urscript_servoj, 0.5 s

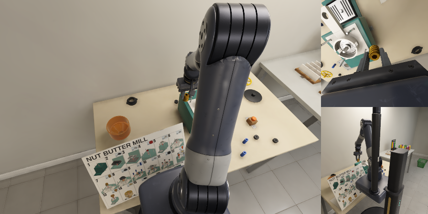R joints 21 34 95 2 46 -17, 478 -150 250, 10 -1 -100, 9 100 0, 31. Torso joints 592. Base. Head -17 53. Camera 12 131 850, 58 -18 -80, -30 -96 0
servoj([0.3589, 0.5924, 1.6522, 0.0389, 0.8007, -0.2992])
rq_move(183)
set_torso([0.592])
set_base([0.000, 0.000, 0.0000])
set_head([-0.3007, 0.9186])

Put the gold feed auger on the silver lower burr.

servoj([0.5856, 0.6075, 1.5657, 0.0661, 0.8828, -0.6255])
rq_move(197)
